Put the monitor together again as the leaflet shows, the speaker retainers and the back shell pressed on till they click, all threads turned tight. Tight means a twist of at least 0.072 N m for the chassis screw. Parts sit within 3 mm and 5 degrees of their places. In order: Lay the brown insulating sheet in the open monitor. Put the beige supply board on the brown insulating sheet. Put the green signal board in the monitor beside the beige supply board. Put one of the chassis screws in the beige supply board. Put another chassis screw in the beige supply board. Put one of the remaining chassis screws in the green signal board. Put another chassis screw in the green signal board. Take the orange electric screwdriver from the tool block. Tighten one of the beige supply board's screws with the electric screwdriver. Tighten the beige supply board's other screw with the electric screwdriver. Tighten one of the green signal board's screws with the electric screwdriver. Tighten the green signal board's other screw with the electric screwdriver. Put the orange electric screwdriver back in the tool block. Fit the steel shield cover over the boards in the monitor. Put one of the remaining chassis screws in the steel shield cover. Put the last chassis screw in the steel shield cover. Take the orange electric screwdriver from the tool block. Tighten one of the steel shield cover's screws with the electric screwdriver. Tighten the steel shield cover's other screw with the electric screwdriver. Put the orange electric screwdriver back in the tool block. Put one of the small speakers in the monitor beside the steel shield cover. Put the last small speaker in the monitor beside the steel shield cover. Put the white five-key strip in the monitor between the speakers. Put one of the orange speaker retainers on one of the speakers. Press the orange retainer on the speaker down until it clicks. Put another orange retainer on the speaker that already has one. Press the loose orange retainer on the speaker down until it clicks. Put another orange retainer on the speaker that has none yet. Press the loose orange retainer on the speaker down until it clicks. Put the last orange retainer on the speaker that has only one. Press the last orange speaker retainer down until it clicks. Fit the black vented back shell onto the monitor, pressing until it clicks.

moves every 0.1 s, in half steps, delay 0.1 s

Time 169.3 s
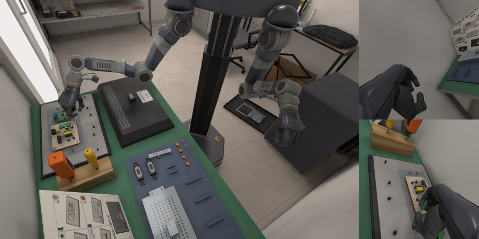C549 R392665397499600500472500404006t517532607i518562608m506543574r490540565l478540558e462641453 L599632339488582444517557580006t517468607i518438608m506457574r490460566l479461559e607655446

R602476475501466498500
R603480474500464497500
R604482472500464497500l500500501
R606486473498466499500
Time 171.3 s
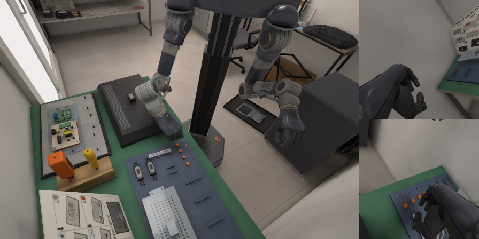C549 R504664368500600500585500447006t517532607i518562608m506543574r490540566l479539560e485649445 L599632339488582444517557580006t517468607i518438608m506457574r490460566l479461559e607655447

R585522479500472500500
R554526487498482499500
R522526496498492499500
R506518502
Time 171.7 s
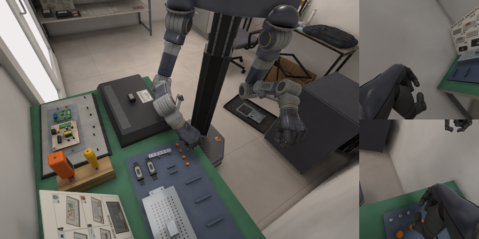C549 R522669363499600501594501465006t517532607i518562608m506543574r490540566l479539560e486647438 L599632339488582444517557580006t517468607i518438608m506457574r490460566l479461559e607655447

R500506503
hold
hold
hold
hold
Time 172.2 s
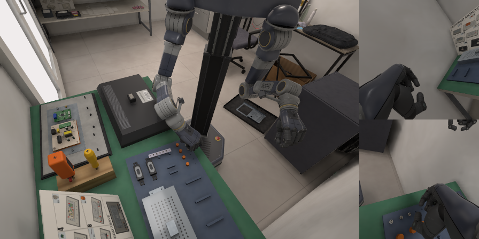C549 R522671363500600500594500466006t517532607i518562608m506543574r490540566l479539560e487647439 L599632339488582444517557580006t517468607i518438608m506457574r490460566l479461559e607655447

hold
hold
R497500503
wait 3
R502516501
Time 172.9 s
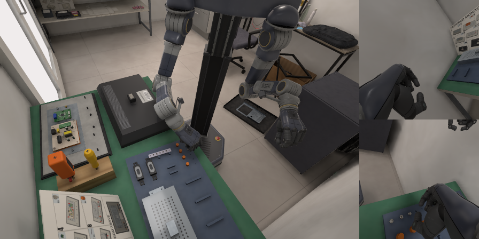C549 R522671363500600500594500466006t517532607i518562608m506543574r490540566l479539560e487648439 L599632339488582444517557580006t517468607i518438608m506457574r490460566l479461559e607655447

R503532503
R503540503
R500540503
R500534503
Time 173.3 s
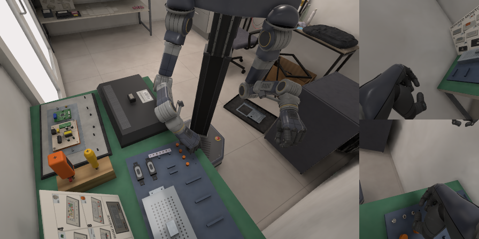C549 R523677363500600500594500466006t517532607i518562608m506543574r490540566l479539560e488648441 L599632339488582444517557580006t517468607i518438608m506457574r490460566l479461559e607655447

R499522502
R500510500
hold
hold
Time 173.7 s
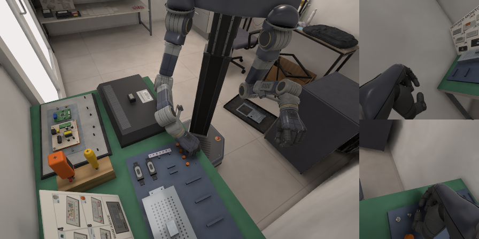C549 R522683363500600500594500466006t517532607i518562608m506543574r490540566l479539560e488649442 L599632339488582444517557580006t517468607i518438608m506457574r490460566l479461559e607655447

R500498503t500504500i500496500
Rt500505500i500495500
hold
Rt501501500i501495500
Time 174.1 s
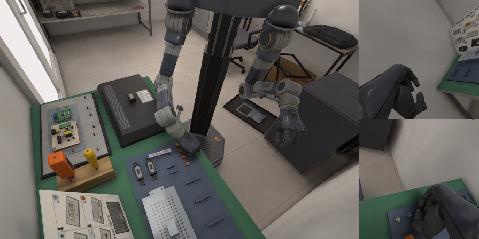C549 R523683363500600500594500466002t517535607i518560608m506543574r490540566l479539560e488649442 L599632339488582444517557580006t517468607i518438608m506457574r490460566l479461559e607655447

Rt501497500i501495500
Rt500496500i500495500
Rt500499499i500499499
Rt500503498i500498498m500500499r500500499l500500499
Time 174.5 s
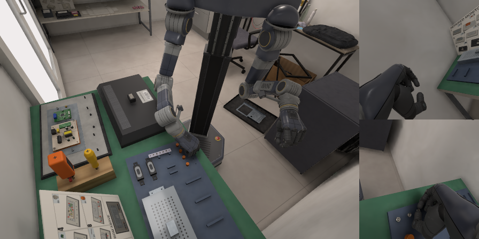C549 R523683363500600500594500466000t518534607i519554608m506543574r490540566l479539560e488649442 L599632339488582444517557580006t517468607i518438608m506457574r490460566l479461559e607655447

Rm500500497r500500497l500500497
Rt500503499
Rm500500497r500500497
Rm500500497r500500497l501501498
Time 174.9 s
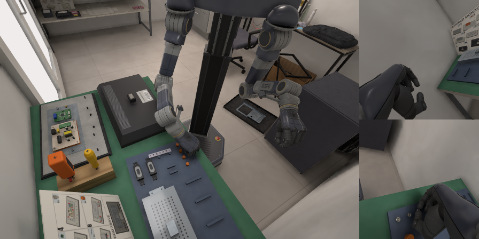C549 R523683363500600500594500466000t518535606i519554607m506543571r490540564l478540557e488649442 L599632339488582444517557580006t517468607i518438608m506457574r490460566l479461559e607655447

Ri500497499l501501498
R500498503m500501498r500501498l500501498
R500492503t500503499m500501498r500501498l500500498
R499484502
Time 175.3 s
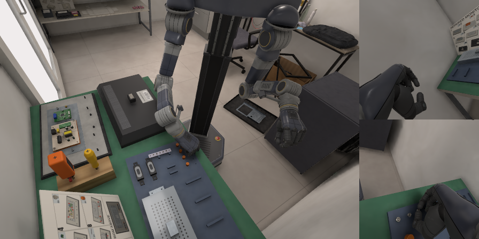C549 R523683363500600500594500466000t518535606i519554608m506543568r490541561l479541555e488649442 L599632339488582444517557580006t517468607i518438608m506457574r490460566l479461559e607655447

R492470503500504500500i501496498
R482460505500510500500t501504498m500500499r500501499
R461454511500520500500
R444448518500530500500
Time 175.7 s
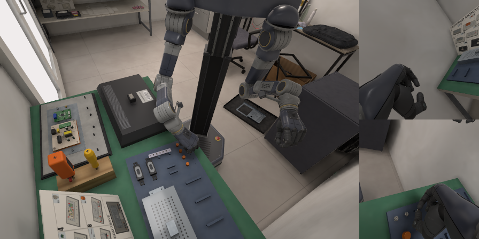C549 R521677363500600500593500462000t517535606i519554608m506544567r490541559l478540554e488649442 L599632339488582444517557580006t517468607i518438608m506457574r490460566l479461559e607655447

R433446521500536500500
R431448521500538500500t500505498m500500499r500500499l500501499
R426452520500538500500m500500498r500500498
R426460520500536500500i501495497r500501498l500501498
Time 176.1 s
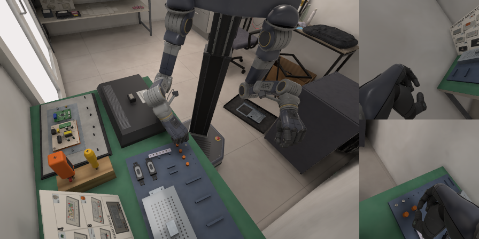C549 R507666367500600499580500440000t518535606i519554608m506544566r490542559l478541554e488651447 L599632339488582444517557580006t517468607i518438608m506457574r490460566l479461559e607655447

R425470522501536498500m500501498
R421476524502538501500t501505498r500501499
R418482524502538501500l500500499e491502516
R415490524500536500500
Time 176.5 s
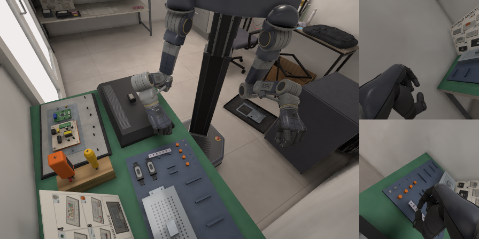C549 R490659372500600500560500420000t517535606i519554608m506545564r490543557l478541552e487651451 L599632339488582444517557580006t517468607i518438608m506457574r490460566l479461559e607655447

R414496525500536500500
R414498525502536501500
R412498524502538501500
R412498524500538500500
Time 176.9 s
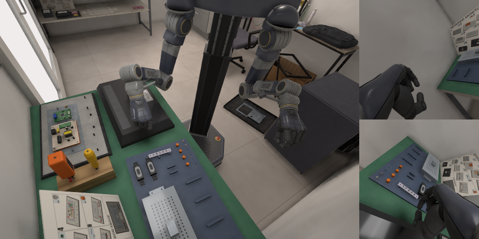C549 R471657377500600500536500407000t517535606i519554608m506545564r490543557l478541551e486652454 L599632339488582444517557580006t517468607i518438608m506457574r490460566l479461559e607655446

R412498524499536502500
R412498524500536503500
R414498525502538501500
R414500525500538500500
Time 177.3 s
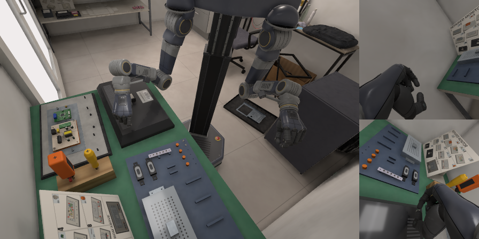C549 R452657382500600500508500400000t517535606i519554608m506545564r490543557l478541551e485652455 L599632339488582444517557580006t517468607i518438608m506457574r490460566l479461559e607655446

R414500525500538500500
R414498525500538500500
R412498524500536503500
R412498524500536503500
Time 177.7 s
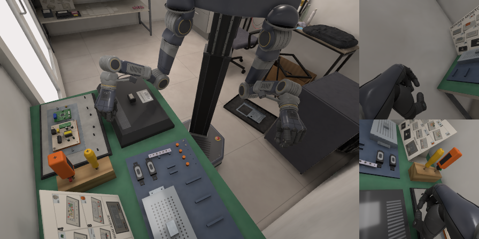C549 R433657387501600500479500402000t517535606i519554608m506545564r490543557l478541551e481650454 L599632339488582444517557580006t517468607i518438608m506457574r490460566l479461559e607655446

R414498525500538500500
R414498525500538500500
R414498525500538503500
R414498525500538503500e469484496
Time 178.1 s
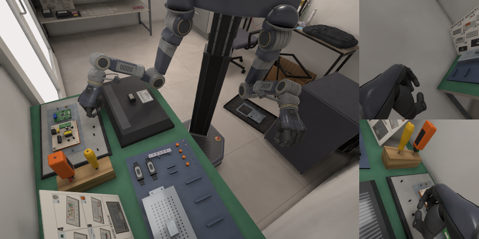C549 R413657392501600500453501412000t517535606i519554608m506545564r490543557l478541551e475648452 L599632339488582444517557580006t517468607i518438608m506457574r490460566l479461559e607655446

R415498524499536502500
R414498525499536502500
R415500524502538501500
R415502524502538501500
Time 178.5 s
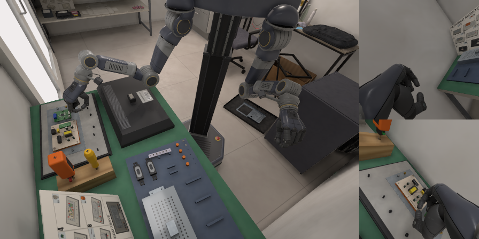C549 R394657397501600500430500428000t517535606i519554608m506545564r490543557l478541551e468644451 L599632339488582444517557580006t517468607i518438608m506457574r490460566l479461559e607655447

R415504524499538502500
R414504525499538502500
R417508525500536503500
R418512524500536503500
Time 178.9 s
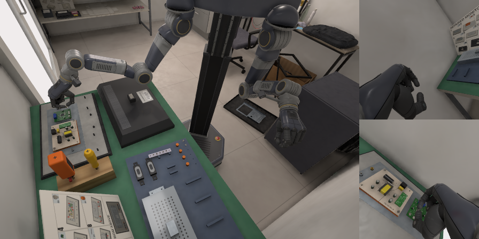C549 R375659402501600500413501451000t517535606i519554608m506545564r490543557l478541551e460637448 L599632339488582444517557580006t517468607i518438608m506457574r490460566l479461559e607655447

R421512524500536503500
R429512520500532503500
R451518513502522501500
R475524507500512500500
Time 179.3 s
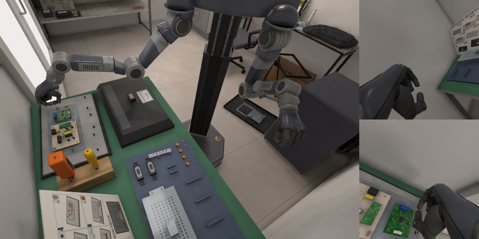C549 R357662407501600500403501475000t517535606i519554608m506545564r490543557l478541551e451629445 L599632339488582444517557580006t517468607i518438608m506457574r490460566l479461559e607655447

R495516503
R502504501500502503500
hold
hold
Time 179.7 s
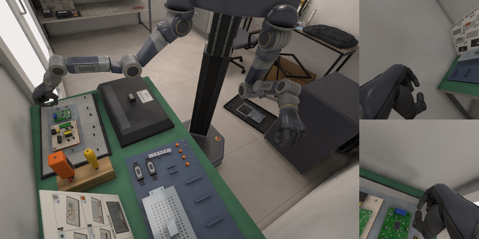C549 R353666408501600500402501481000t517535606i519554608m506545564r490543557l478541551e450626444 L599632339488582444517557580006t517468607i518438608m506457574r490460566l479461559e607655447

Rt502505497m500500499r499500499
hold
hold
hold
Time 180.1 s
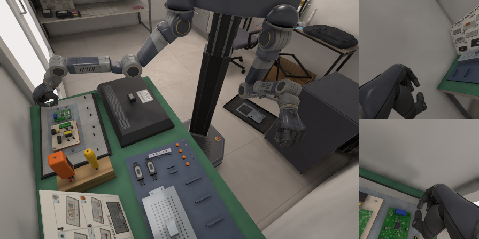C549 R353666408500600500402500481000t518535606i519554608m506545563r490543556l478541551e450627444 L599632339488582444517557580006t517468607i518438608m506457574r490460566l479461559e607655447

R504496501
R506496502
hold
hold
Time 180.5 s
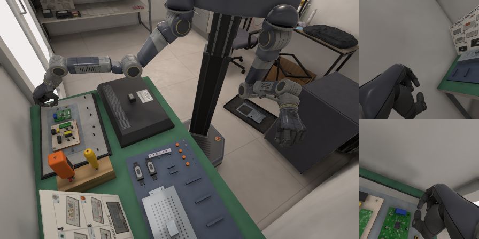C549 R354665408500600500402500481000t519535606i519554608m506545563r489543556l478541551e450627444 L599632339488582444517557580006t517468607i518438608m506457574r490460566l479461559e607655447

hold
R502512501
R502528501
R502540501
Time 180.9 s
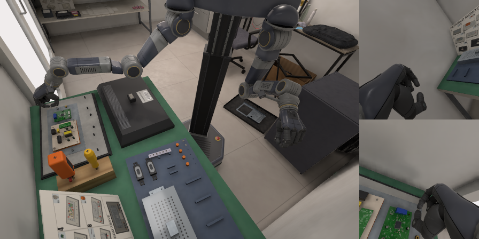C549 R354668408500600500402500481000t519535606i519554608m506545563r489543556l478541551e450627444 L599632339488582444517557580006t517468607i518438608m506457574r490460566l479461559e607655447

R502540501
R503530503
R503518503
R502510501
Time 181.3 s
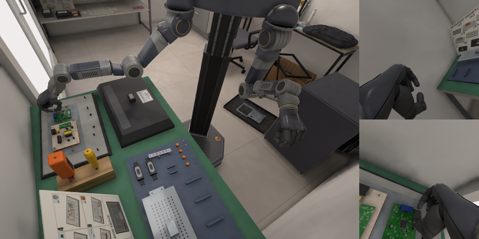C549 R354675408500600500402500481000t519535606i519554608m506545563r489543556l478541551e451628445 L599632339488582444517557580006t517468607i518438608m506457574r490460566l479461559e607655447

R502506501
R502502501
hold
hold
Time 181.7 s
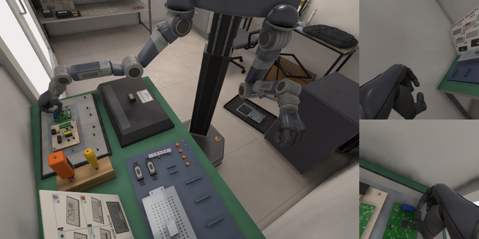C549 R354677408500600500402500481000t519535606i520554608m506545563r489543556l478541551e451628445 L599632339488582444517557580006t517468607i518438608m506457574r490460566l479461559e607655447

R504496501
R506494502
R504498501
R502502501
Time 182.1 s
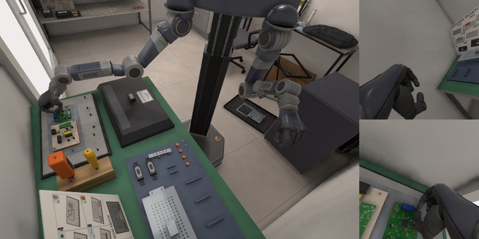C549 R354676408500600500402500481000t519535606i520554608m506545563r489543556l478541551e451628445 L599632339488582444517557580006t517468607i518438608m506457574r490460566l479461559e607655447

hold
hold
hold
R503496500
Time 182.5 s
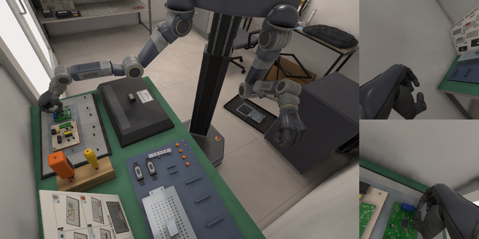C549 R354677408500600500402500481000t519535606i520554608m506545563r489543556l478541551e451628445 L599632339488582444517557580006t517468607i518438608m506457574r490460566l479461559e607655447

R503494500
R501498498t499505498
R502500501
R502500501
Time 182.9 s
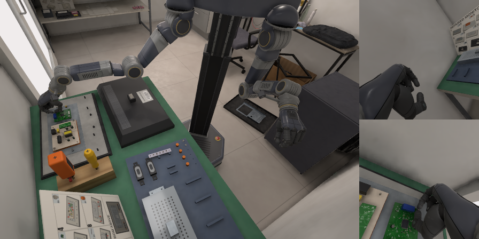C549 R354677408500600500402500481000t518535606i520554608m506545563r489543556l478541551e451628445 L599632339488582444517557580006t517468607i518438608m506457574r490460566l479461559e607655447

hold
hold
R503498503
R503494503
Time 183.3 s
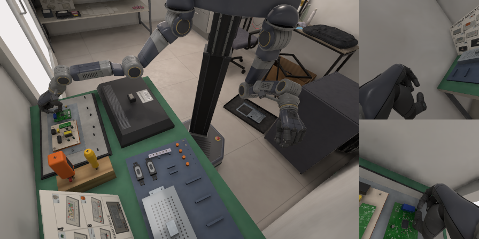C549 R354677408500600500402500481000t518535606i520554608m506545563r489543556l478541551e451628445 L599632339488582444517557580006t517468607i518438608m506457574r490460566l479461559e607655447

R502494504
R500496506
R502500504
R503502503
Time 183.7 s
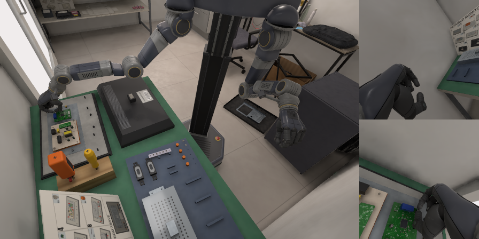C549 R354676408500600500402500481000t517535606i520554608m506545563r489543556l478541551e451628445 L599632339488582444517557580006t517468607i518438608m506457574r490460566l479461559e607655447

hold
hold
hold
R502498501
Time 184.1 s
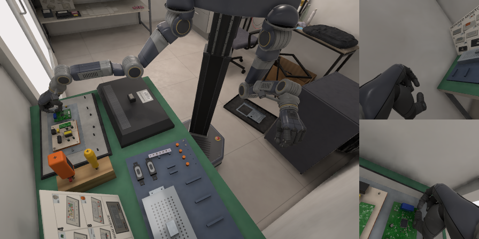C549 R354677408500600500402500481000t517535606i520554608m506545563r489543556l478541551e451628445 L599632339488582444517557580006t517468607i518438608m506457574r490460566l479461559e607655447

R502494501
hold
R501496498t502506498
R501500498
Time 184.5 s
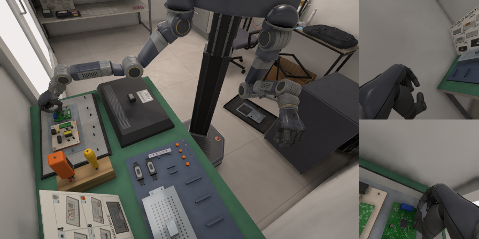C549 R354676408500600500402500481000t517535606i520554608m506545563r489543556l478541551e451628445 L599632339488582444517557580006t517468607i518438608m506457574r490460566l479461559e607655447

R500502500
hold
hold
hold
